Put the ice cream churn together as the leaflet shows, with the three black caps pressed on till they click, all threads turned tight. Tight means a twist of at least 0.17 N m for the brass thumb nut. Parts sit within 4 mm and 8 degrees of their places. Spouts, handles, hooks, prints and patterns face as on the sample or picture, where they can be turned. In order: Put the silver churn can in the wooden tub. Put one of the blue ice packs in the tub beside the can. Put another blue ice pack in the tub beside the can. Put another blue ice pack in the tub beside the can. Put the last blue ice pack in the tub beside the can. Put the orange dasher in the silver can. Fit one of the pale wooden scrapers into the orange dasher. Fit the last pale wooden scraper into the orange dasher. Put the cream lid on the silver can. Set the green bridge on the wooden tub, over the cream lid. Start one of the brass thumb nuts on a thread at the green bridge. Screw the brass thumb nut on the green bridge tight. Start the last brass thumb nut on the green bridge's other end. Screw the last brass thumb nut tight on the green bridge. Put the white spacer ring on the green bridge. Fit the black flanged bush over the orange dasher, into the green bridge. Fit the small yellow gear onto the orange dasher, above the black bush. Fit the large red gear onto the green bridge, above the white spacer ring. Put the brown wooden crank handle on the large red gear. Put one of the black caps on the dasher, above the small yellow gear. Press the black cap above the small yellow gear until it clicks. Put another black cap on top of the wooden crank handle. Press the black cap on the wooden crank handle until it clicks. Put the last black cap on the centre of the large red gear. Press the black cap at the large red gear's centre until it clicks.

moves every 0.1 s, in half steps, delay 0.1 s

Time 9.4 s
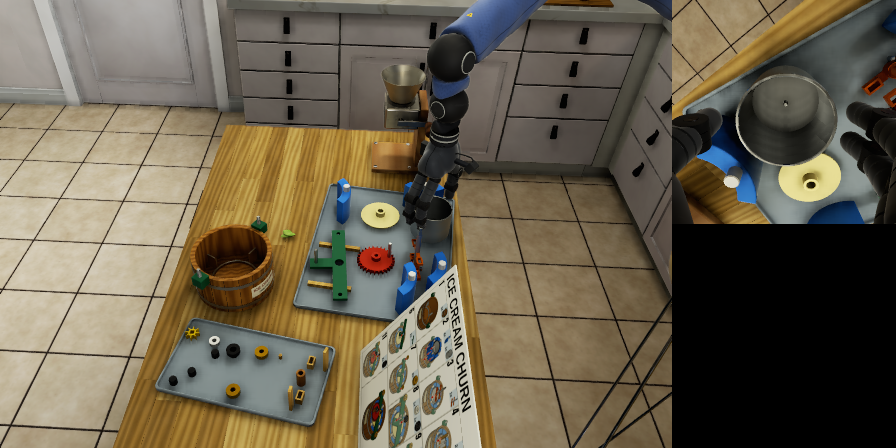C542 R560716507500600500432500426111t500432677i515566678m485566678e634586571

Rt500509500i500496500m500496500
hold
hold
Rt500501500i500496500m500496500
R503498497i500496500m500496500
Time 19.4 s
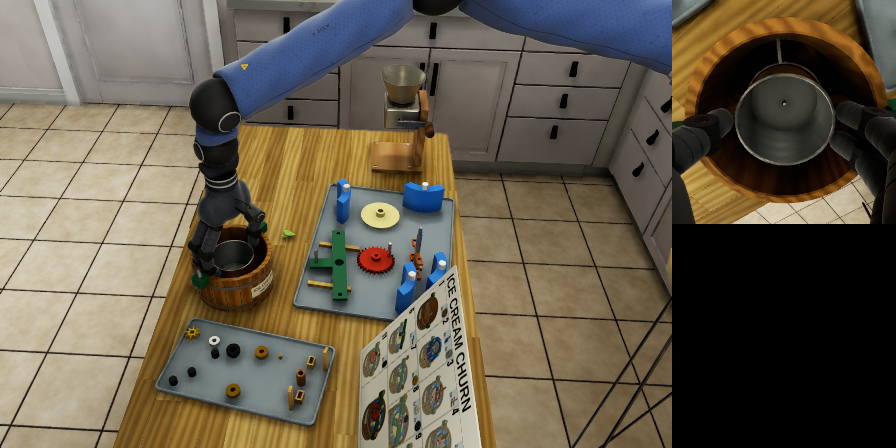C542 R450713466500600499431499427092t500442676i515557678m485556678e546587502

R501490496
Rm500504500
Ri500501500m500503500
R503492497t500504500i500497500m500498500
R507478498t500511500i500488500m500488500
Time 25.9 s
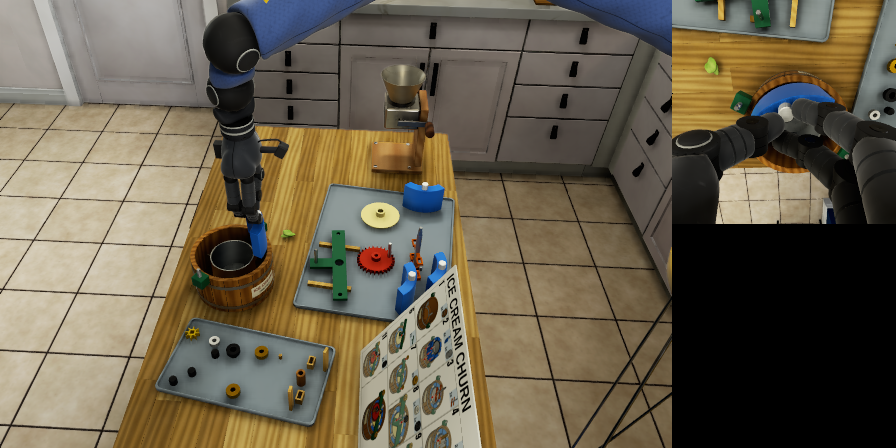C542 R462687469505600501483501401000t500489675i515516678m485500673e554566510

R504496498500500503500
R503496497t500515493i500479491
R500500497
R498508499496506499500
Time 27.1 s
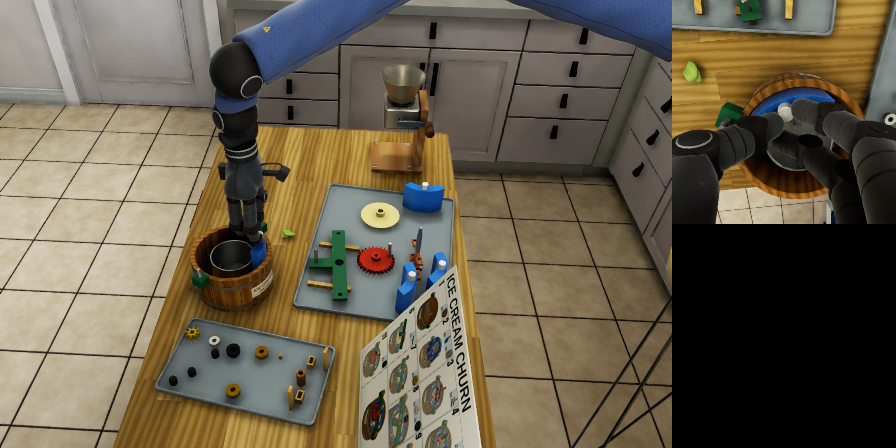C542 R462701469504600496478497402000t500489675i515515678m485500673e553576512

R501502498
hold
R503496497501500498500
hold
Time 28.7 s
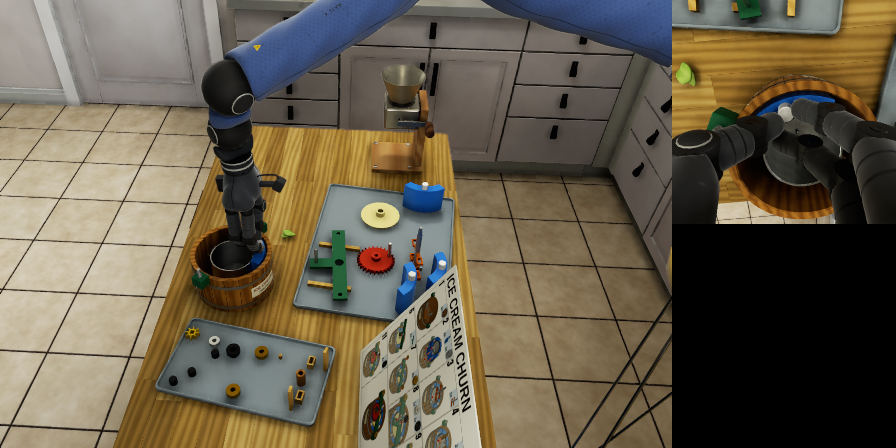C542 R461707469508600497478499402000t500489675i515515678m485500673e550580508

R503508497
R503508497t500514494
R501508498
R501506498
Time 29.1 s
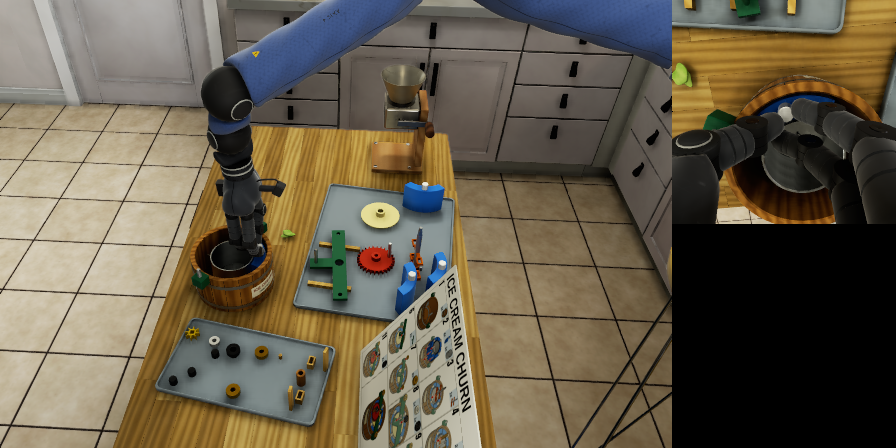C542 R461710469509600498478500402000t500488675i515515678m485500673e549582507

hold
hold
hold
Rt500508497i500487495m500497499
Rt500501500i500499500m500499500
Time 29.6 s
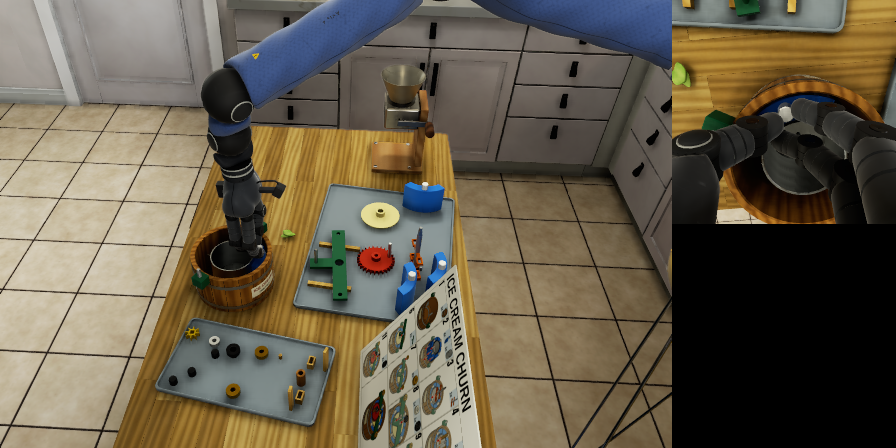C542 R461711469509600498478500402000t500488675i515515678m485500673e549583507

Rt500499500i500501500m500501500
Rt500497500i500502500m500503500
Rt500496500i500503500m500504500
Rt500494500i500504499m500510501
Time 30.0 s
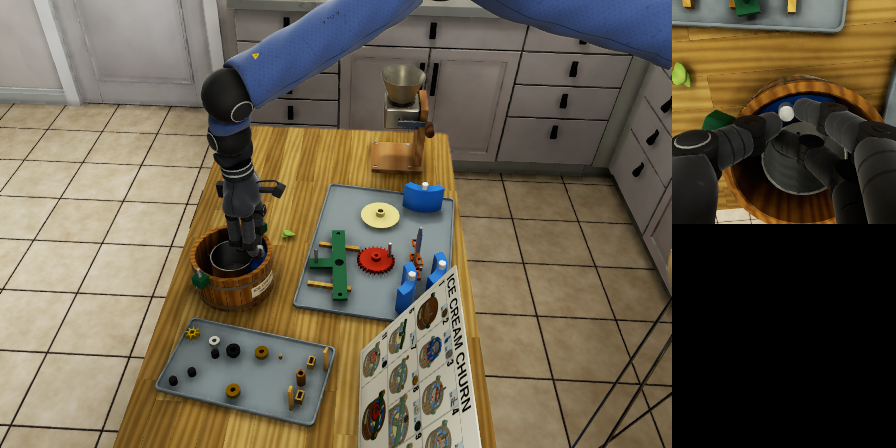C542 R461711469509600498478500402001t500486675i515518679m485502674e549583507

Rt500492501i500504500m500513503
Rt500492501i500503499m500513503
Ri500499500m500509503
R503498497t500496501m500506502
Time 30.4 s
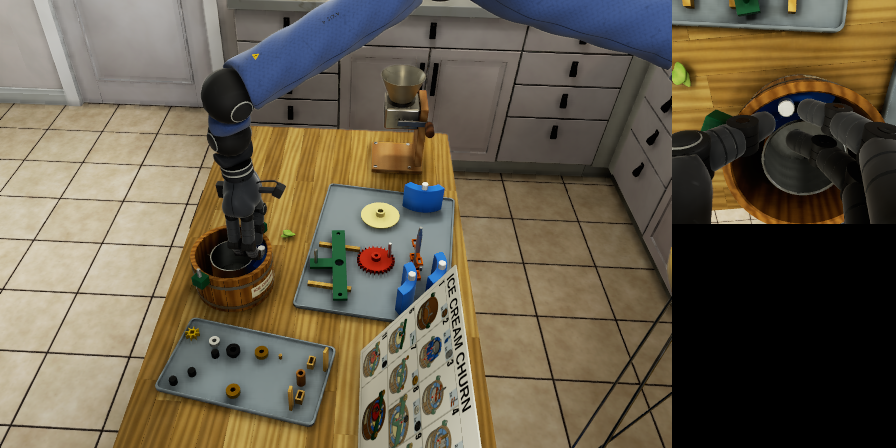C542 R461711469509600498478500402015t500480676i515522678m485514676e549583507

R501498498
R497496497t500496502
R498486496i500499500
R502472494
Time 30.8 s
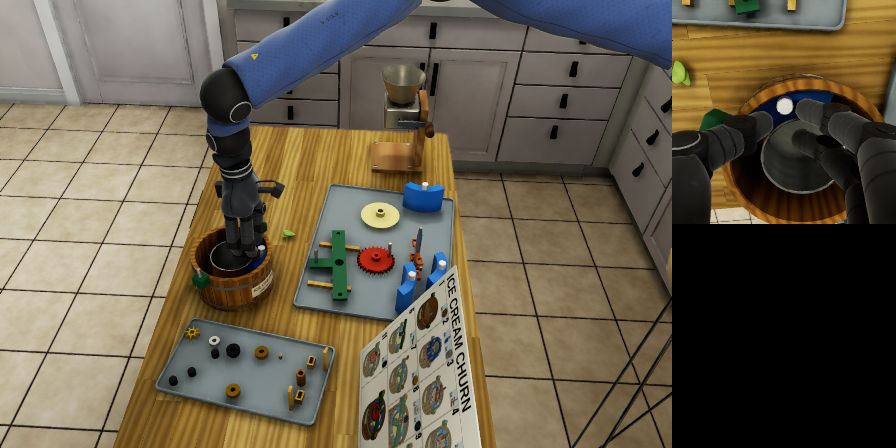C542 R461711469509600498478500402019t500478677i515520678m485518678e549583507

R522462492500502500500
R556460487500504500500t500501500e526474535
R592466481500510500500t500503499e545476561
R618474474500516503500e558488577
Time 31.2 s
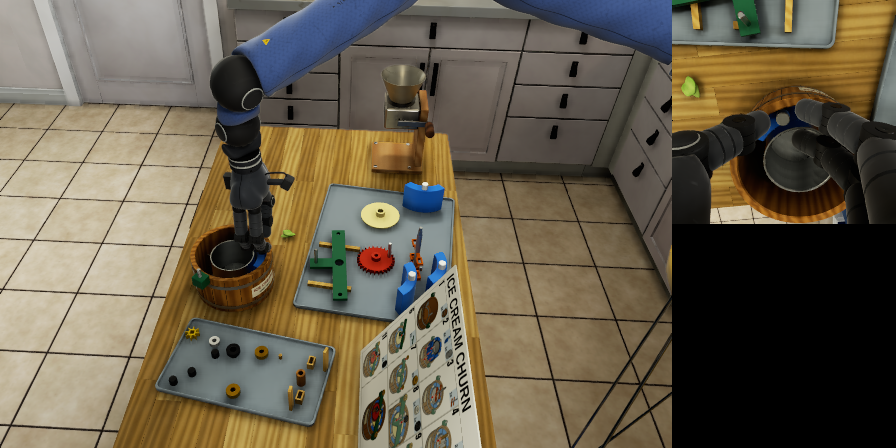C542 R468704468508600498476500403020t500476677i515519678m485518678e552578511

R634484471500520503500e564494580
R635490470500522503500
R635492470503524503500t500501500
R636494468503524503500e556510560
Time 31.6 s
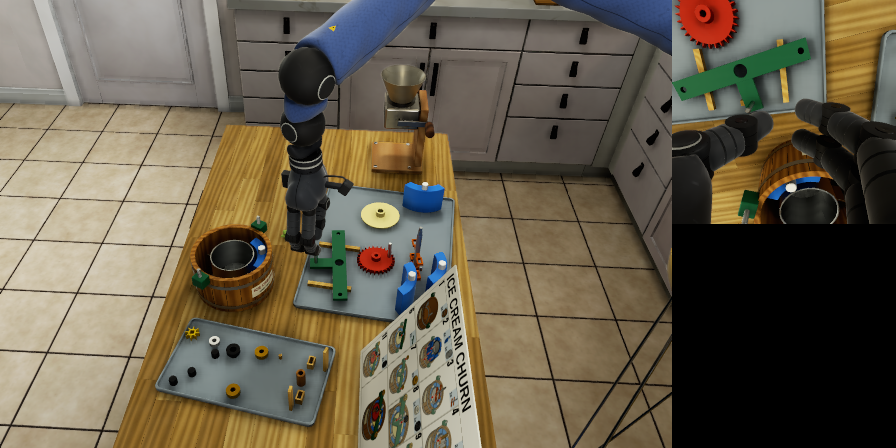C542 R495701463504600498462500407018t500479677i515519678m485518678e566575528

R638498467502524501500e551506551
R636500468502524501500e546508544
R629506470502522501500e537512534
R618512474502516501500e531516529
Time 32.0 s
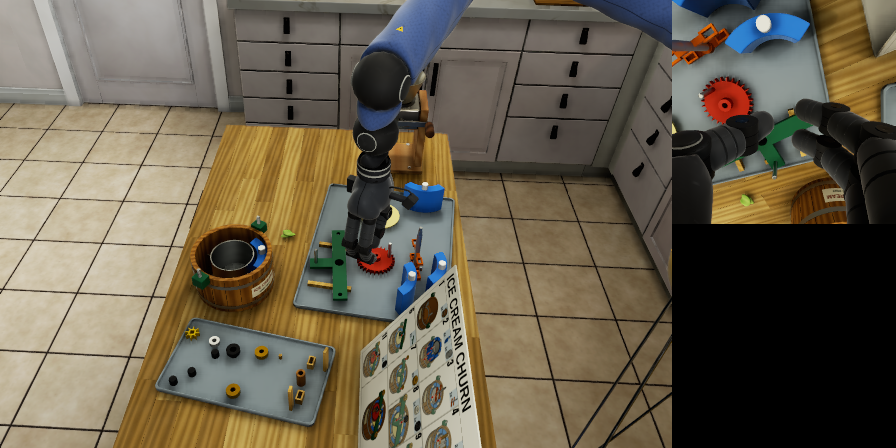C542 R523700457500600500447500415017t500479677i515519678m485518678e577575539

R593520479501510498500
R560526485
R529522490
R511510496
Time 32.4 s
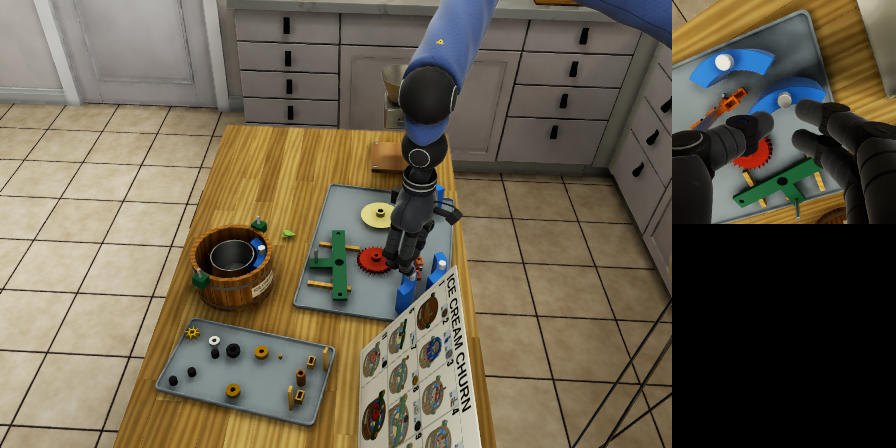C542 R540705454499600501442500419017t500479677i515519678m485518678e581579543

hold
hold
hold
R501508496500502500500t500497500i500503500m500504500
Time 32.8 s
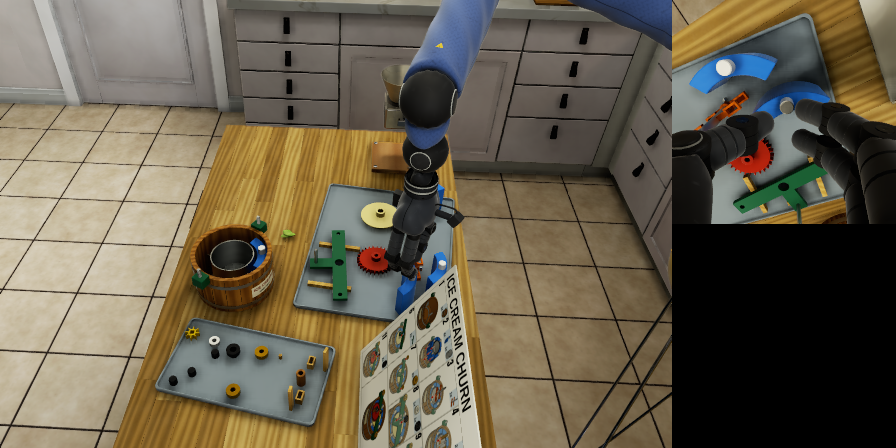C542 R540706454500600501442500419017t500479677i515519678m485518678e581580543

R498518496500504500500
R498524496t500497500i500503500
R498522496
R500518497
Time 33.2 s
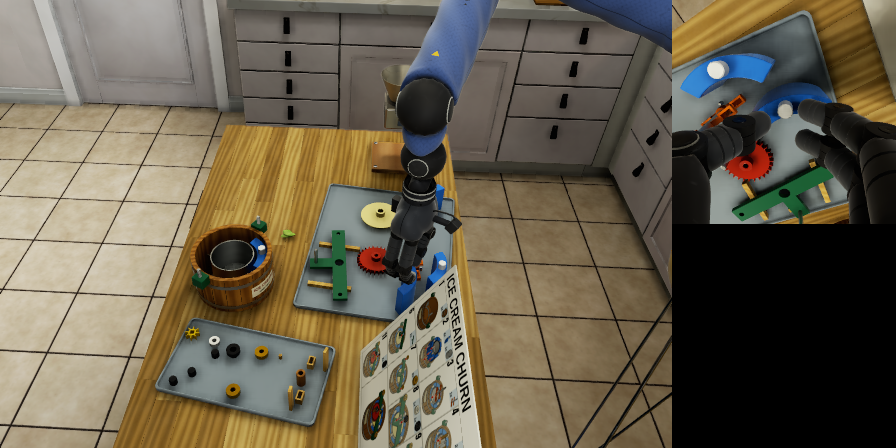C542 R540710453500600500440501420023t500476677i515522678m485522678e580583543

R503512497
R503504497
hold
hold
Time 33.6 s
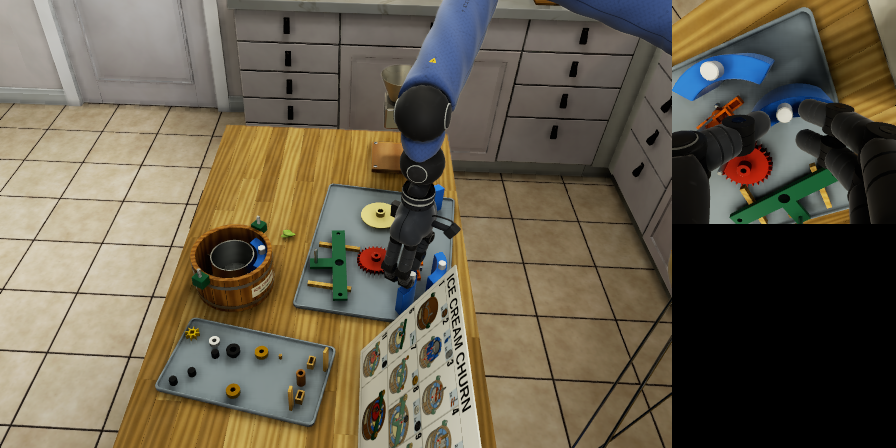C542 R540712453500600500440500420023t500476676i515522678m485522678e580585543

Rt500505500i500495500m500495500
hold
hold
Rt500505500i500495500m500495500
Rt500504500i500495500m500495500
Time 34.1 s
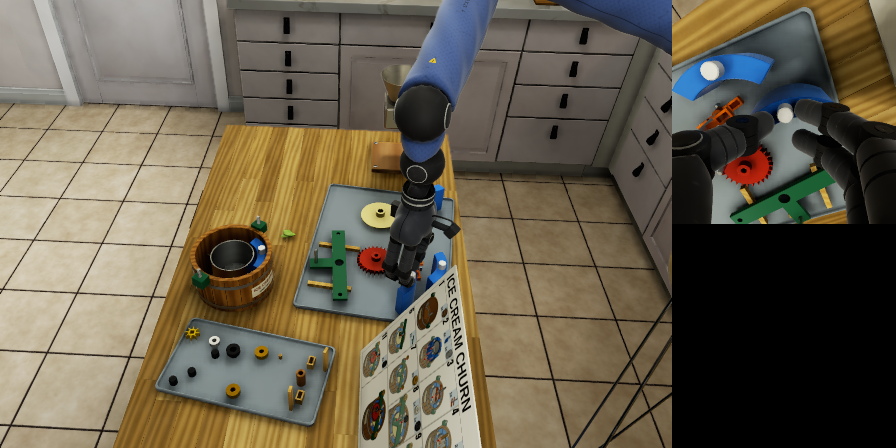C542 R540712453500600501440501420015t500480676i515518678m485518678e579585543

Rt500504500m500495500
Rt500504500i500501500m500495500
Rt500499500m500495500
Rt500499500m500495500
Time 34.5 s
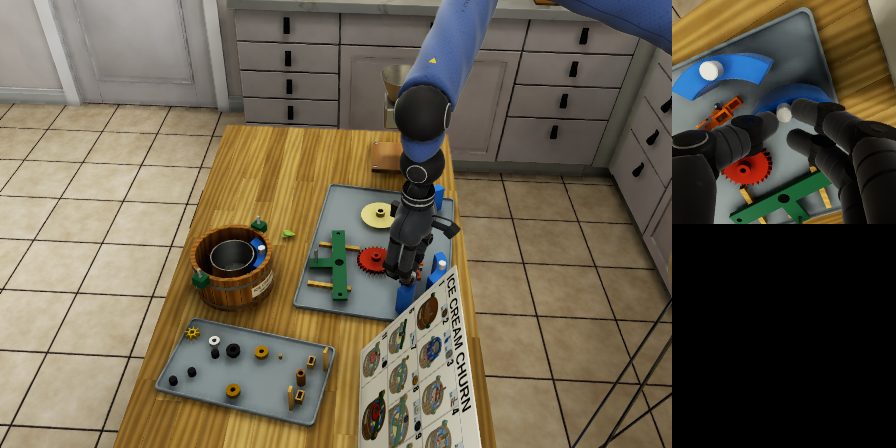C542 R540712453500600500440500420008t500484676i515515678m485513678e579585543

Rm500495500
Rt500507498i500494499m500496498
Rt500515494i500488496m500491495
Rt500521491i500484494m500488493
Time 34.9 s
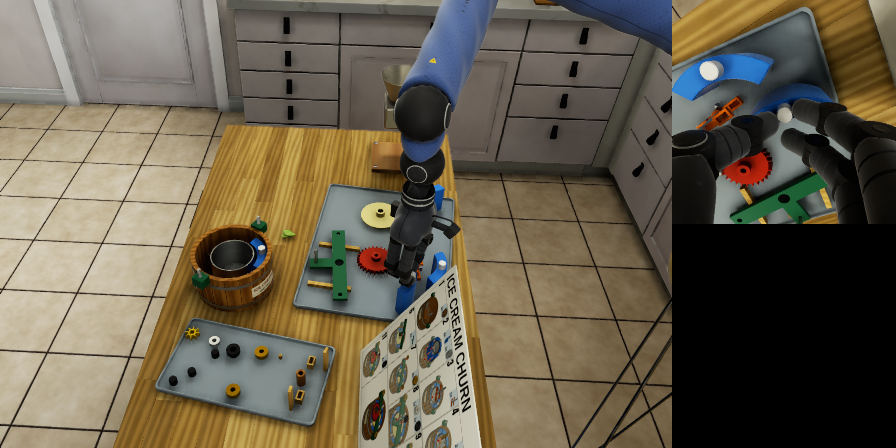C542 R540712453500600500440500420005t500484676i515516678m485507678e579585543

hold
R501492496i500483494m500493497e503492503
R498476496i500483493
R483456496500504500500i500481493
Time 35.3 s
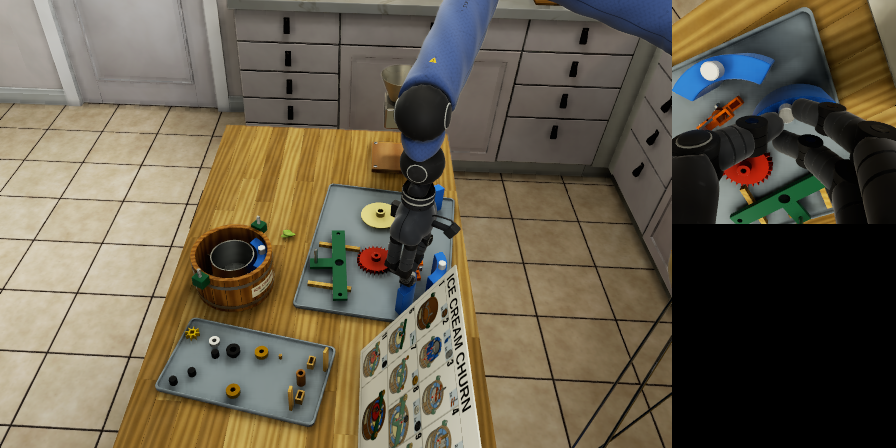C542 R540712453500600500440500420000t500489675i515516678m485500673e580584543

R457442498500510500500i500481492
R426436498500522500500
R398440498501538498500e473468472
R382448497500550497500e461450454
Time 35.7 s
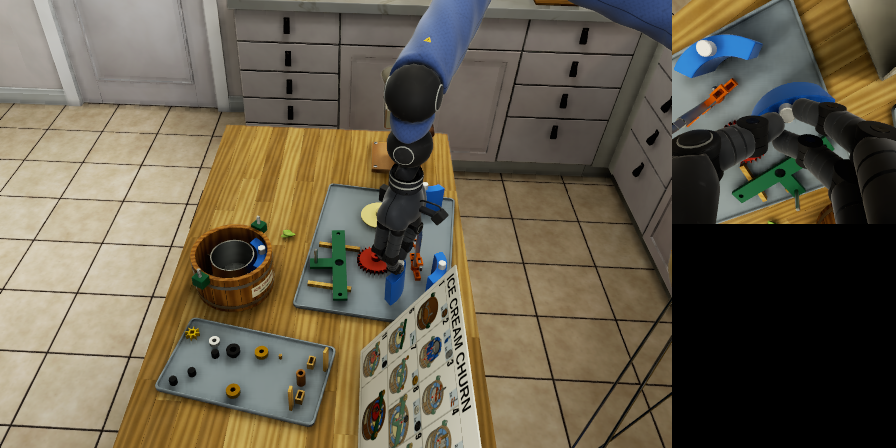C542 R531702453500600500434500425000t500489675i515516678m485500674e579578541

R376454498500554500500e459448450
R378456499500554500500e461470454
R379460501500554500500e459492455
R377464501500554500500e453498447
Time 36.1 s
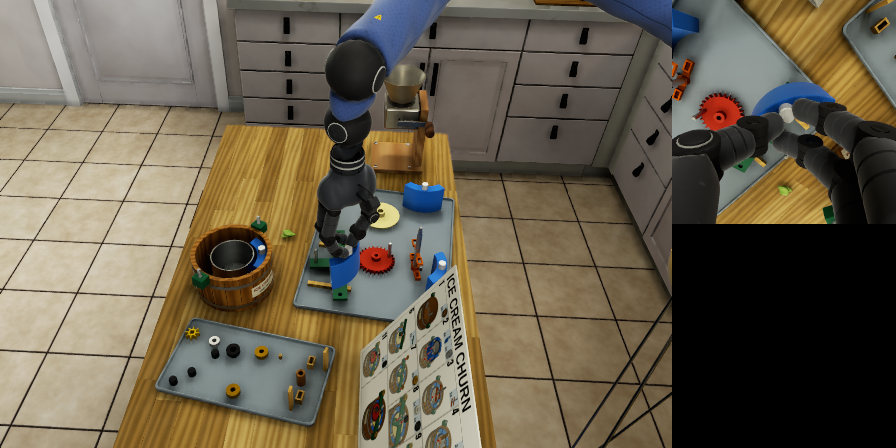C542 R505692453502600499411501454000t500489675i515516678m485500674e570569531

R375466499500552500500e450500442
R375470497500552503500e449484431
R375474497500552503500e447486424
R379480498500542503500e447502424
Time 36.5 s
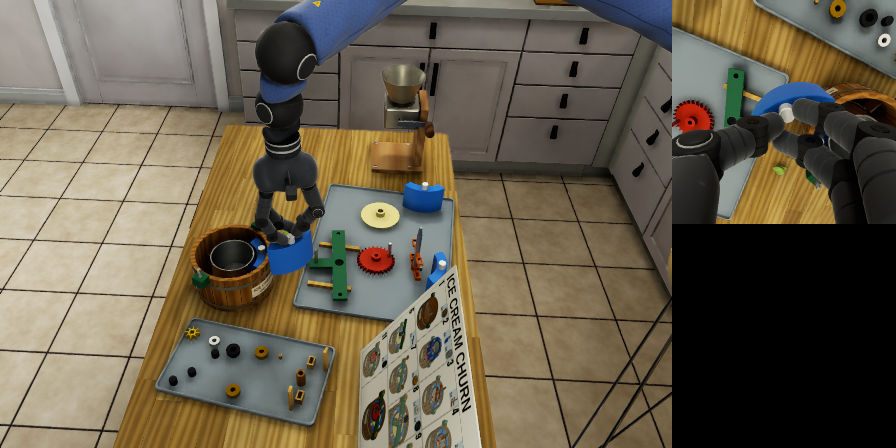C542 R479686454503600497400502492000t500489675i515516678m485500674e559567518

R393492499500530503500
R419506500502516504500i500480491
R453518500
R479520500
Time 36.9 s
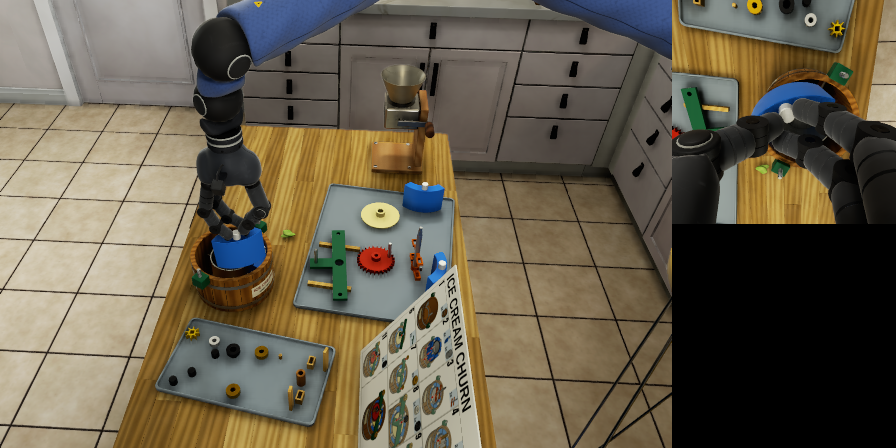C542 R456684453502600496401503516000t500489675i515516678m485500674e549568503

R496508499500500503500
R503500497
hold
hold
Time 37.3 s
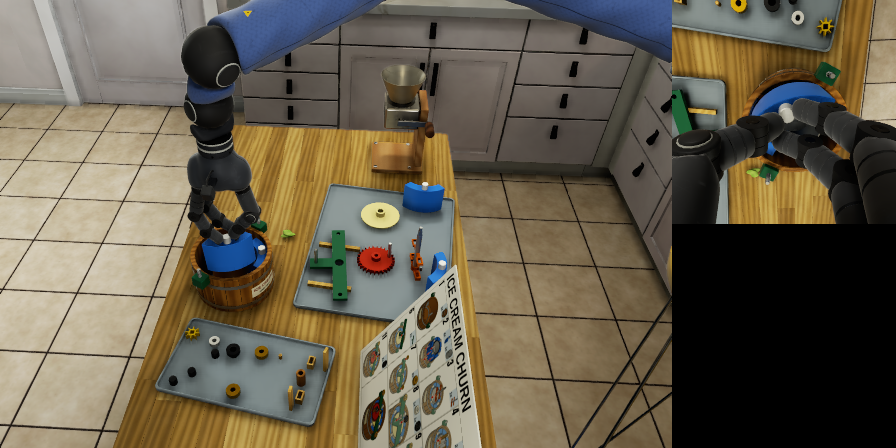C542 R453687454501600496401501517000t500489675i515516678m485500674e548570501

hold
hold
R503498497
hold
R503498497
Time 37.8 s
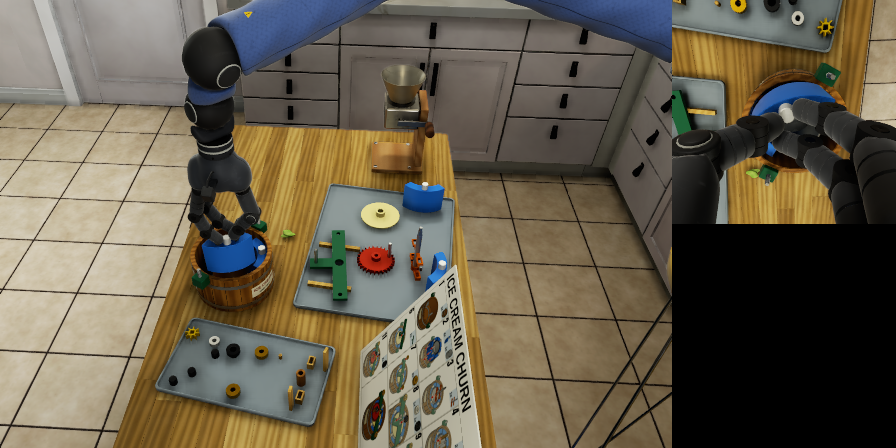C542 R453687454501600496401501516000t500489675i515516678m485500674e548571501

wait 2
R507506498502508504500
R511518499502514507500
R511534499500510506500t500516493i500479491
R507542498e496528502
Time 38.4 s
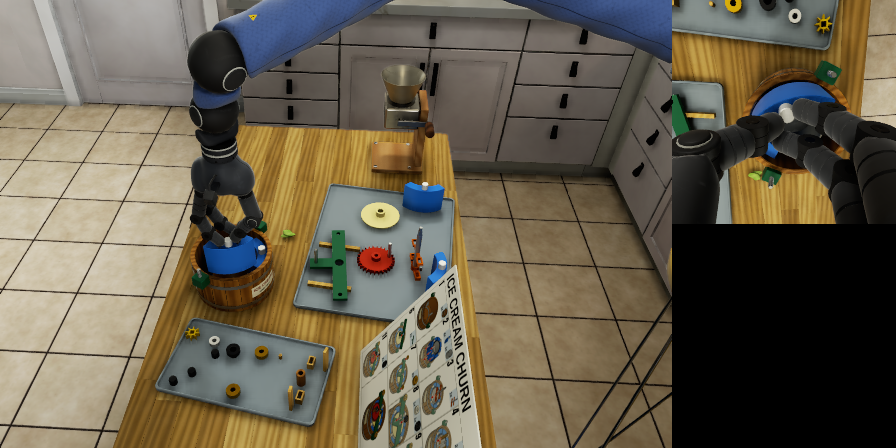C542 R454689454498600497402499521000t500489675i515516678m485500674e549572504

R502544494
R502542491t500514494i500481492m500496498
R501534493t500509496i500485494m500499500
R503522497t500504498i500488495m500502501
